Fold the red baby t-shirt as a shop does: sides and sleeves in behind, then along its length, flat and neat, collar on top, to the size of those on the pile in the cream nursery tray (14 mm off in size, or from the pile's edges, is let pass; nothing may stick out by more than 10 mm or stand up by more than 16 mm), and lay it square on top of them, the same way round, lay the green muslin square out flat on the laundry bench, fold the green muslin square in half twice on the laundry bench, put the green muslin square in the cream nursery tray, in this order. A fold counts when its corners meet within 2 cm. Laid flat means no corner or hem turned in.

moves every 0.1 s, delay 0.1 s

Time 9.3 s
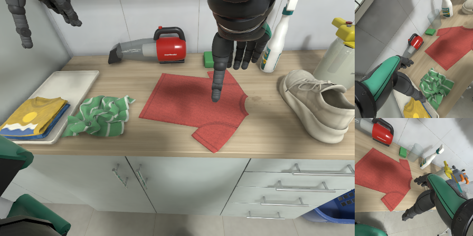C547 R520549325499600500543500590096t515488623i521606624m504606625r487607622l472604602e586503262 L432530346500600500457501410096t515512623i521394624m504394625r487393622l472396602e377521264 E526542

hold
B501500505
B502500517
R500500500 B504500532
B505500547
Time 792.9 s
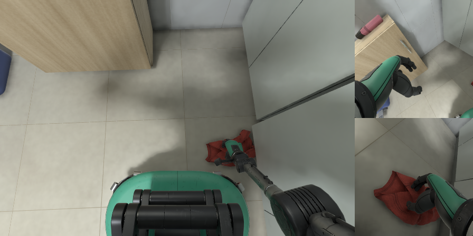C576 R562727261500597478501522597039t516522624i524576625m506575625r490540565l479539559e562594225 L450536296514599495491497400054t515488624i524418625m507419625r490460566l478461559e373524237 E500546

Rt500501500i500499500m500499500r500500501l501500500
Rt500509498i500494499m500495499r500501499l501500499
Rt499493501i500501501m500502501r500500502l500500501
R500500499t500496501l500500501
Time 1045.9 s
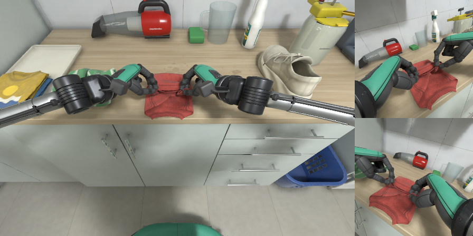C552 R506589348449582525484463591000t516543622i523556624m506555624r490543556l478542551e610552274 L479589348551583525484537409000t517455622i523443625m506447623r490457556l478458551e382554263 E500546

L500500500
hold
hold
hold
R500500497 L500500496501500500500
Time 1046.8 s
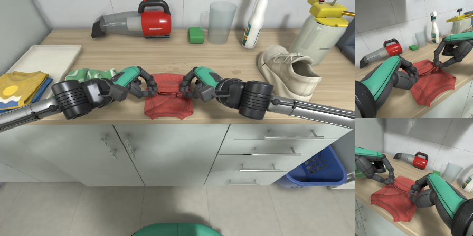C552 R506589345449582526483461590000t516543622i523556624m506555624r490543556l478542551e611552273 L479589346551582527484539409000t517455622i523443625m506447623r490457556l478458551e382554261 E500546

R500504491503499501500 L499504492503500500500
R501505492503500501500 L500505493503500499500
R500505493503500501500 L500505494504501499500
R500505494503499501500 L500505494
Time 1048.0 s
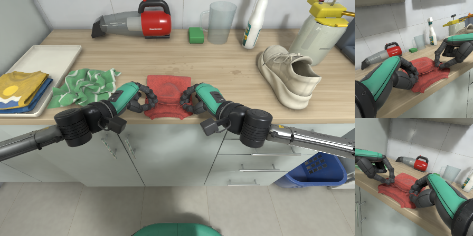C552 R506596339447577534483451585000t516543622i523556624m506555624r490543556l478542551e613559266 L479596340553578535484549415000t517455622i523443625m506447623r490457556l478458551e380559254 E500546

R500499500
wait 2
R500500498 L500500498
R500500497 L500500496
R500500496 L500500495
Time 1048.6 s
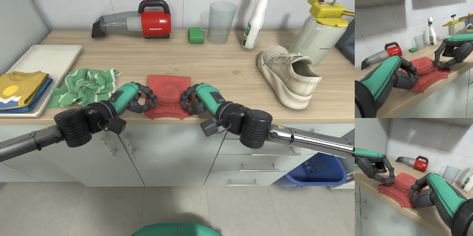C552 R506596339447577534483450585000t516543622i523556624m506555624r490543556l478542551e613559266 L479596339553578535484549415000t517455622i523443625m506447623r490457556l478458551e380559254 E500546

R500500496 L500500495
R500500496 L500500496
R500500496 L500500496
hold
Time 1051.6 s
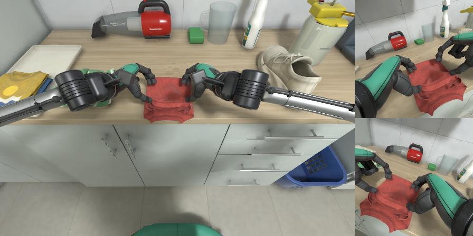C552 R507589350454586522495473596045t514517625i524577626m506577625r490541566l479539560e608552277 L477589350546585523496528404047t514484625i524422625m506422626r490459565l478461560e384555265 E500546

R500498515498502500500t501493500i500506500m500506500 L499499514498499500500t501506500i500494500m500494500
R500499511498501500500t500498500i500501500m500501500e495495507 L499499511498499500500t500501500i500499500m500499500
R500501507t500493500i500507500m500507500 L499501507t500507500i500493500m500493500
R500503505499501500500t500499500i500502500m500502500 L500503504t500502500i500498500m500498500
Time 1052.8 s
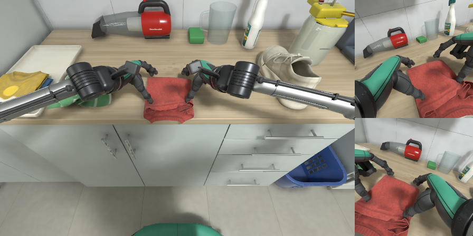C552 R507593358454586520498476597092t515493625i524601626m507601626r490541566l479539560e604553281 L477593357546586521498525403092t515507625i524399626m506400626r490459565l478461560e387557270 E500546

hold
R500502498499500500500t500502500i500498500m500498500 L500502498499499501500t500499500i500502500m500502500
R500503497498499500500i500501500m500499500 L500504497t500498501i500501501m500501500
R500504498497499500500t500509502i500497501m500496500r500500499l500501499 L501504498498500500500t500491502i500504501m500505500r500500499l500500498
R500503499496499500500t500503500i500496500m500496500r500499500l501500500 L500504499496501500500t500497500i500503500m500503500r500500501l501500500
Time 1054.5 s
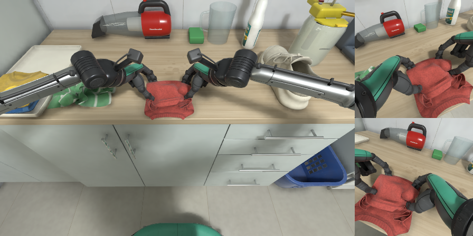C552 R507597357454589502496496600047t516519625i523583626m507581625r491540561l479540555e602550284 L477597357545589503498505400052t516484625i523416626m506418625r491460560l479461555e390555274 E500546

Rm499495501r499502499l500501500 Lt499499500i500503500m500504500r499499500
Rr499501501 Lt499500500r500499501l500499501
Ri500499500m500497500r500500502l500500502 Lr500500502l500500502
Rr500499503l500499503 Lr500500503l500500502
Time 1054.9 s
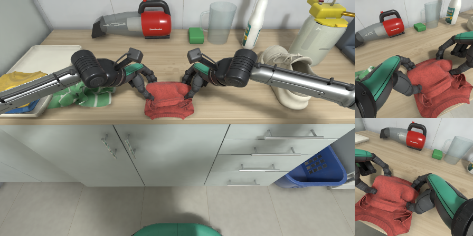C552 R507597357454589502496496600044t516518624i524579625m506577625r490541559l479541554e602550284 L477597357546589503498504400046t516484625i523422625m507424625r490459560l479460554e390555275 E500546

Rr500500503 Lm499502500l500501502
Rl500499502 Lr500500502l501501502
Rr500500502 Lr500500502
Rl501500501
Rt499499500 Ll500500501
Rt499494501i500505501m500504501r500500501l500500501 Lt499505500i500496501m500496501r500501501
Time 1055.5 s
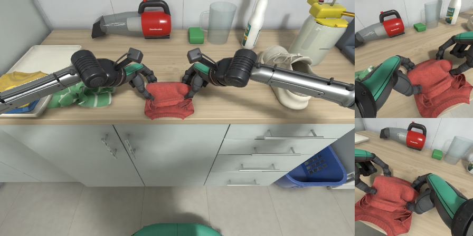C552 R507597357454589502496496600043t516518624i524578625m507576625r490541564l479539557e602550284 L477597357546589503498504400045t515484625i523422625m506424625r490459563l479461557e390555275 E500546

R500500499499500499500t499485501i500513501m500514501r500500502l500500502 L499500499t499513500i500487501m500486501r500500502l500500502
Rt500480500i500518500m499520500 Lt500519500i500482500m500479500r500500502
R500501500t500482499i500514499m499519499 L500501500499499500500t500517499i500485499m500480499r500500502
Rt500486498m499515499 Lt500513499m500485499
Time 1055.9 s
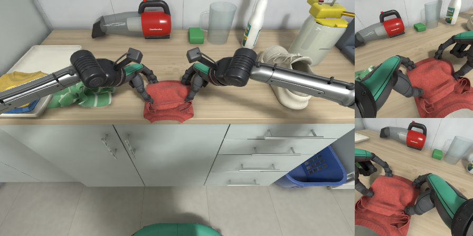C552 R507597357455589501496497600074t515503625i524593626m507591625r490541565l479539559e602550285 L477597356546589502498504400074t515498625i524407626m507409626r490459565l479461559e390555275 E500546

Rt500491499m499510500 L500500501500500500500t500509499m499490500
Rt500494499i500501500m499507500 L500500500m499494500
Rm499503500
Rt500501500i500498500 Lt500494501i500503500m500503500r500500499
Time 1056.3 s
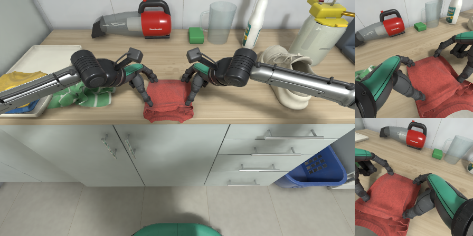C552 R507597357455589501496497600093t515492624i524598625m506603625r490541566l479539559e602550284 L477597356546589502499503400093t515508624i524403625m506397625r490460566l479461559e390555274 E500546

Rt500510502i500495501m500495501r500500499l500500499 Lt500484502i500507501m500508501r500500497l500500498
Rt500518503i499492501m500491501r500500497l500500497 Lt500476502i500511501m500513500
Rt500520502i499491501m500489501l501500497 Lt500479501m500511500r500500497l501500497
Rt500512501i500495500m500493500r500500497 Lt500490500r500500497
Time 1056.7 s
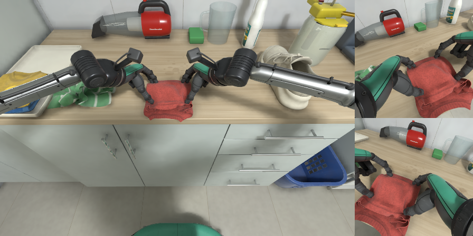C552 R507597357455589501496497600076t516503626i523591626m506598626r490541564l478539557e602550284 L477597356546589502499503400068t516492626i524411626m506406625r490460564l479461558e390555274 E500546

Rt500503500m500497500r500500497l501501498 Lt499498499i500503500r500500497l501499497
Rt499498499m500499500l500500498 Lt499503499i500502499m500502500r500500497
Rt499496499r500500497l500500498 Lt499503499m500502500r500500497l500500498
Rt499495499i500501500m500500499r500501498l500501498 Lt499502499i500503499m500504500r500499498l500499498
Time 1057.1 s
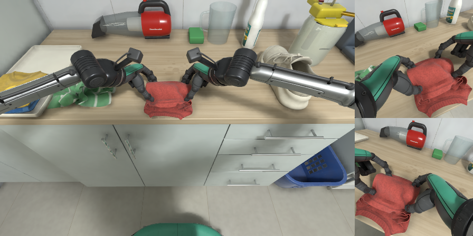C552 R507597357455589501496497600066t516510626i524588626m506593626r490541561l479540555e602550284 L477597356546589502499503400059t516487625i524415626m506410625r490460560l479460554e390555274 E500546

Ri500500499m500499500l500501499 Lt499500499m500504500l500499500
Rr500501501l500500501 Lr499499501l500500501
R500501499r500500502l500499502 Li500502500m500503500r499500503l500501502
Rt500499499r500499503l500499503 Ll500501502
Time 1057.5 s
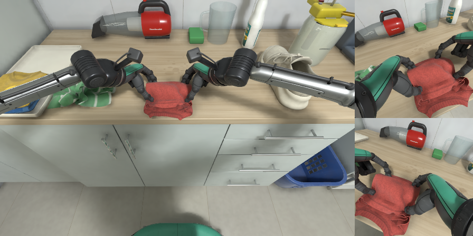C552 R507597357455589501496497600070t515506625i524588625m506593625r490541560l479540554e602550284 L477597356546589502499503400057t515488624i524418625m507414625r490459560l479460554e390555274 E500546

Lr500500503l500500502
Rr500500502 Li500501500m500502500l501500502
Ri500499501m500498500r500500502l501500501 Lr500500502
Ri500500501m500499500 Lt500502500i500499500m499500500
R500499499t500495501i500504501m500502500r500500502l500500502 L500499500t500508501i500492501m500494501r500500502l500500502
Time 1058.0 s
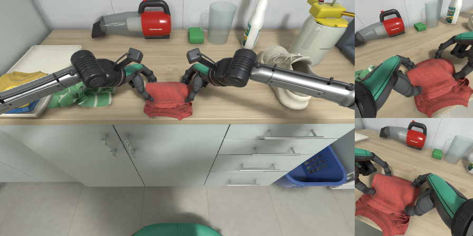C552 R507597357455589501496497600070t515505624i524588626m506593625r490541563l479539557e602550284 L477597356546589502499503400056t515488624i524419625m507415625r490459563l479460557e390555274 E500546

Rt500491500i500510500m500505500r500500502 Lt500515501i500485501m500488501
Rt500490500i500510499m500506500l500500502 Lt500516500i500485500m500487500r500500502
Rt500492499i500507499m500505500 Lt500513499i500490499m500489499l500500501
Rr500500501 Lt499508498r500501501
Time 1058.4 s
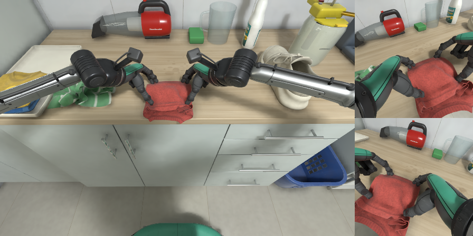C552 R507597356455589501496497600087t515496625i524597626m507598625r491541565l479539559e602550284 L477597356546589502499503400084t516503625i524404626m507403626r490459565l479460559e390555274 E500546

Rt500497500 Lt499505499i500498500m500498500
Rm500499500 Lm500501500
Rt499499500m500499500
Rt499501500i500499500 Lt500499500
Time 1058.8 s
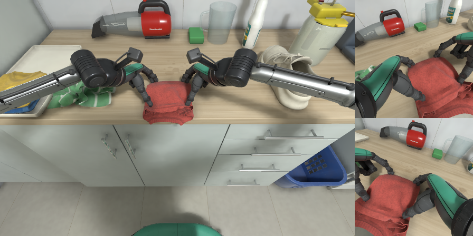C552 R507597356455589501496497600092t515492624i524599625m507599625r491541566l479539559e602550284 L477597356546589502499503400094t515509624i524401626m507400625r490460566l478460559e390555274 E500546

Rt500507502i500496501m500497500r500500499l500500499 Lt500494501i500502500m500502500
Rt500513502i500493501m500494500r500500497l500500497 Lt500489503i500504501m500504501r500499498l501500498
Rt500514502i500493501m500494500l501500497 Lt500485502i500506501m500507500r500500497
Rt500508501r499500497 Lt500491501m500504500l501500497
Rt500502500r499500497l501501498 Lt500496500i500502500r500500497
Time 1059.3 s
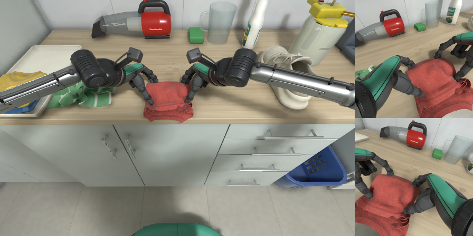C552 R507597356455589501496497600073t515504626i524592626m507594625r491541563l479539557e602550284 L477597356546589502499503400077t515498626i524406626m507405625r490460564l479460558e390555274 E500546

Rt500498499i500500499l500500498 Lt500501499r500500497l500500498
Rt500496499i500501499m500501500r500500497l500500498 Lt500502499r500500497l500500498
Rr500501498l500501499 Lt500503499i500499499m500499500r500499498l500499498
Rr500501500l500501500 Li500500499l500499499
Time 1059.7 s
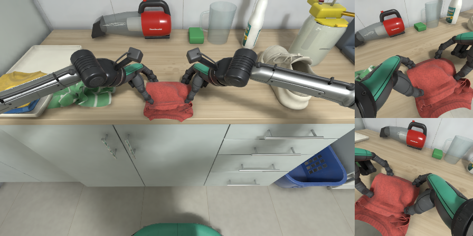C552 R507597356455589501496497600075t515502626i524592626m507594625r490540560l479540554e602550284 L477597356546589502499503400076t516497625i524407626m507406625r490460561l479460555e390555274 E500546

Rt500498499l500500501 Lm499500500r500499501l500500501
Rr500500502l500499502 Lm500501500r500500502l500501502
Rt500498499r500499502 L500500499499500500500r500500503
R500499500498500500500t500499500m500499500r500499502l501499502 Ll501500502
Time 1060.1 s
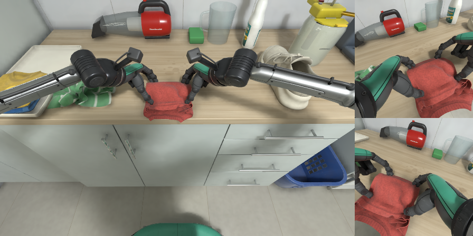C552 R507597356455589501496497600077t515501625i524592625m507594625r490541561l478540556e602550284 L477597356546589502499503400078t515499625i524407625m506405625r490459562l478460556e390555274 E500546

R500499500497500500500m499500500r500500502 L500499500498500500500t500501500
R500499501497500500500t500497500i500503500m500502500r500500502l501500502 L500498500497500500500t500504500i500497500m500498500r500500502l500500502
R500498500497500500500t500495500i500506500m500505500r500500502l500500502 L500498500497500500500t500506500i500495500m500496500
R500498500496500500500t500495500i500507500m500505500r500500502 L500498501496500500500t500506499i500494500m500495500r500500502l500500502
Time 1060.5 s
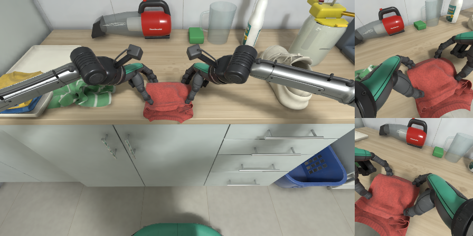C552 R507597356455589497496501600081t515498625i524594625m506595625r490540564l479539558e601550285 L477597356546589499499500400082t515502625i524405625m507405625r490459564l479460558e390555275 E500546

R500498500495500500500r500500502l500500502 L500498501496500500500
R500498501495500500500 L500498501495500501500i500499500l501500501
R500497501495501500500m500501500e497494505 L500498501494500501500
R500497501494500500500 L500497501494500500500e503494507
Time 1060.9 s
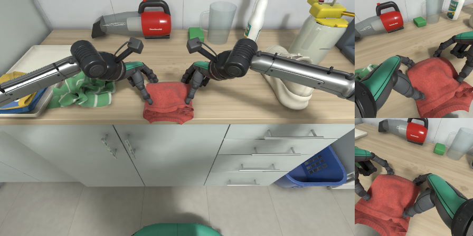C552 R507596356455589491496508600090t515494625i524600625m506599625r490540566l479539560e600549286 L477596356545589493499492400091t515506624i524400625m507401625r490459566l479460559e392554277 E500546

R500497502493500499500t500499500i500501500m500501500 L500496501493500500500i500499500m500499500
R500496502492500499500 L500496502492500500500
R500497501494500500500 L500497501494500500500
R500498500497500500500
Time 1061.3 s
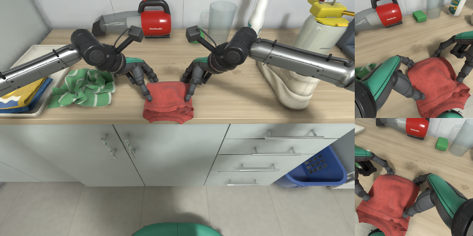C552 R507594357455588482497519598092t515493625i524601625m506600625r490540566l479539560e598546288 L477594356545587483499482402092t515506624i524400625m507400625r490459566l479460559e394552280 E500546

hold
hold
hold
R500495500502500501500 L500494500501501501500
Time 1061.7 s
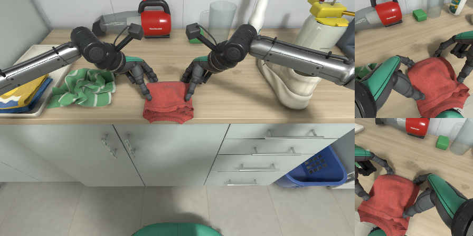C552 R507594356455587480497520598092t515493625i524601625m506600625r490540566l479539560e598546289 L477594356545587482499481402092t515506624i524400625m507400625r490459566l479460559e394552280 E500546

R500489499504499501500 L500489499503502502500
R501487499504499501500 L500487499504502503500
R501489499504500502500 L501489498504502503500t500501500
R500492498504499502500 L501491499504502504500
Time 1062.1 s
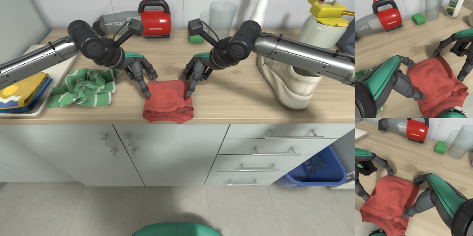C552 R507590357454588485496515599092t515493625i524601625m506600625r490540566l479539560e599545288 L477590356542590485497485401092t515506624i524400625m507400625r490459566l479460559e394550281 E500546

R500494498504499502500 L501493499504502505500
R500496498504498503500 L502495498504503507500
R500498498504498503500t500501500i500498500m500499500 L502497498505503509500t500498501
R500498497504497503500t500505501i500497501m500497500r500500499l500500499 L502498497505503510500i500502500m500501500
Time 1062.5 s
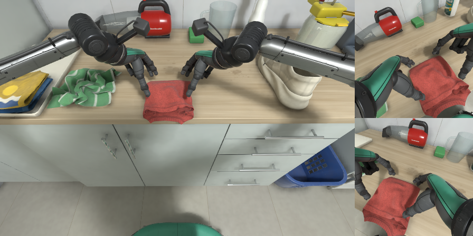C552 R507587356451587489493509599092t515493625i524601625m506600625r490540566l479539560e602545286 L477588356533594489494491401093t515507624i524400625m507400625r490459566l479460559e394549281 E500546

R500498497504497503500t500501500i500498500m500498500r500499500 L503498496505504512500t500496500i500503500m500503500
R500499496503497504500t500502500r500499500 L503498496505504514500t500495501m500502500
R500499496503496504500t500514502i499493501m500493500r500500499l501500499 L504498495505504514500t500481502i499508502m500509500r500500498l500500498
R500500496502496503500t500500499i500499500m500498500r500501500l501500501 L504499495505503514500t500499500i500501500m500501500r500501501l500501500
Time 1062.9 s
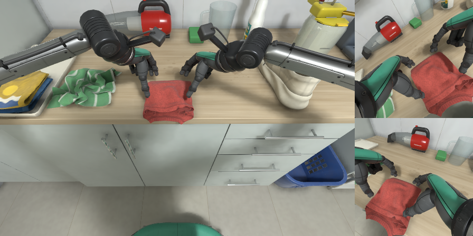C552 R507587354447585491488503599086t515496625i524598626m506598625r490540566l478539559e604546283 L478587354514599496490497401085t515502625i524403625m507402625r490459566l479460559e396547284 E500546

R500500496502496503500t500505500i500497500m500497500l501500500 L503500495504503513500t500488501i500507501m500507500r500500499l500500499
R500502496501497503500t500518500i500491501m500491500r500501498l500500498 L503502494503503513500t500509498i500497499m500498500r500500501l500500501
R500503495500497503500t499500500i500501500m500499500r500500501l499500500 L503503494503502512500t500499500i500500499m500503500e511494509
R500505494499497503500t500493499i500503499m500503500r500500501l500500501 L503506494502501511500t500509498i500496499m500497500
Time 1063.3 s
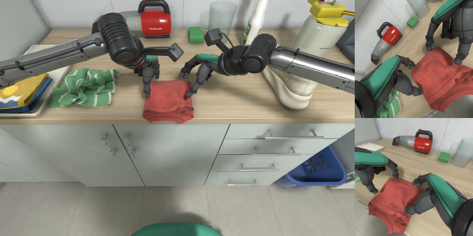C552 R507587353444582490483500598065t515510626i523590627m506590625r490541565l479539558e606547281 L478588352495600501486500401075t515496626i523406626m507407625r490460565l479461559e401546288 E500546

R500506494t500486498 L503507494501501508500
R500507496499499501500 L501507496499500504500
R500507498499500500500 L500507497498500502500t500502500
R500507498 L500507498
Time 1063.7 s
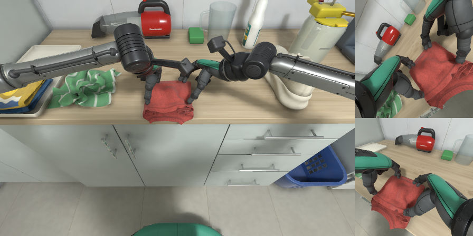C552 R507590351442581488480501598082t515498624i524596625m506595625r490541566l479539560e607548280 L479591351485599501485499401083t515502624i524404625m507405625r490459566l479461559e404545291 E500546

R500506497499500500500 L500506498
R500504495500500500500 L500504496
R500503493502500500500 L500502493501500500500
R500502491502499501500 L500502490502501500500
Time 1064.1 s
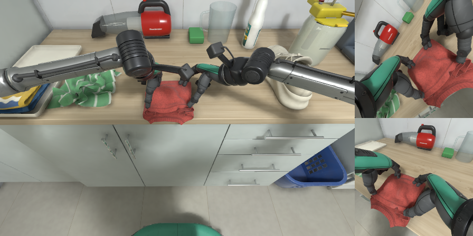C552 R507593349443581488480501598082t515498624i524596625m506596625r490541566l479539560e607549279 L479593349484599501485498401083t515503625i524404625m507405625r490459566l479461559e404546290 E500546

R500501490502499501500 L499502489502501500500
R500501488502499500500e506498494 L500501488502501500500
R501501487502499500500e506497494 L500501487
R500502487502499501500 L500501487501500500500
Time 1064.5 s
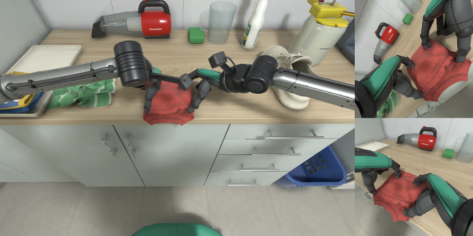C552 R507593345442581490479498598082t515498624i524596625m506596625r490541566l479539560e609550277 L479594344484599504484502401083t515503625i524404625m507405625r490459566l479461559e402547289 E500546

R500502487502500501500 L500501487502500500500
R500502488503500500500 L500502488503501501500
R500502488503500500500 L500502488503500501500
R500503488503500501500 L499503488503500500500
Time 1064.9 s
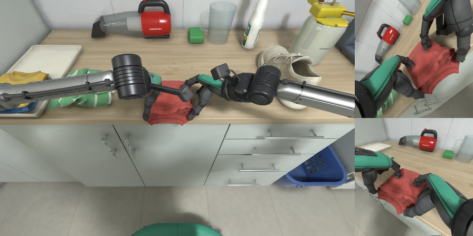C552 R507594339442581493479493598083t515498624i524596625m506596625r490541566l479539560e612550273 L479595339483598508483505402083t515503625i524404625m507405625r490459566l479461559e400548287 E500546

R500503488504499501500 L499503488503500500500
R500503488504499501500 L500503488504500500500e497500497
R500503488504500501500 L501503488504500500500e497500498
R500503488504500501500 L500504488504500500500
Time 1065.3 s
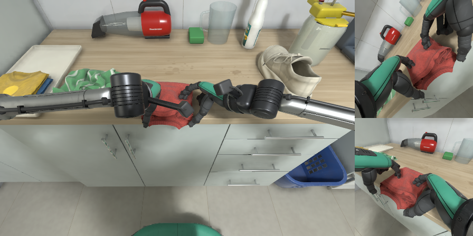C552 R507596335441580497479488597083t515498624i524596625m506596625r490541566l479539560e614552269 L479596334483598514483511402083t515503625i524404625m507405625r490459566l479461559e398549286 E500546

R500503488504500501500 L500504488504500500500
L500502492503500499500
R500501497
R500500500
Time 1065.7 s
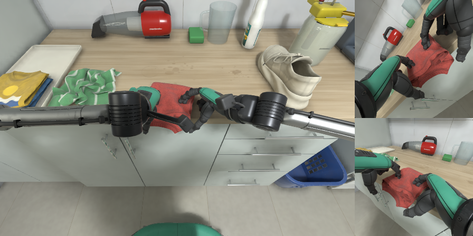C552 R507597331440580501479483596083t515498624i524596625m506596625r490541566l479539560e616554266 L479597330484597519483516403083t515503625i524404625m507405625r490459566l479461559e397550284 E500546

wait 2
L500499500
hold
R500501500 L500501500
R500502500501500501500 L500502500501500500500
